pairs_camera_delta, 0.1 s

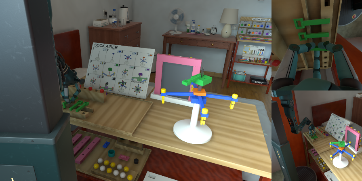R -335 48 1057, -3 91 41, -83 21 -52, 12, tips 0 -14 150, 11 6 150, -14 8 152. Base. Camera 1340, 3 -91 -42

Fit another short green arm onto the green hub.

position x=+0 y=-8 z=-4 grip=-12 thumb thumb_x=+0 thumb_y=+7 thumb_z=-3 index index_x=-12 index_y=-7 index_z=-7 middle middle_x=+17 middle_y=-10 middle_z=-10 | base forward=+0 left=+0 turn_left=+0.0
